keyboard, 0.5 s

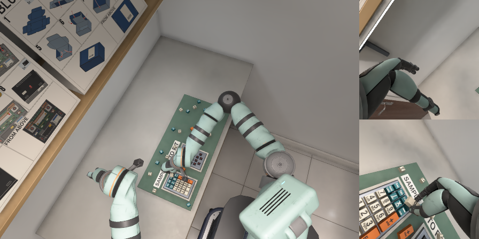R -69 1195 340, 18 98 -2, -98 19 9, 5, tips 13 27 105, 13 51 106, 6 37 59. L -245 811 203, 0 100 0, 92 0 -40, 81, tips 13 10 103, 18 -89 104, 3 -90 105. Base. Camera 2113, -2 89 46, 100 3 0

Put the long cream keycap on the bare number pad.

R> d106 f1 w47 k1 e15 l3 x5 L> d1 w1
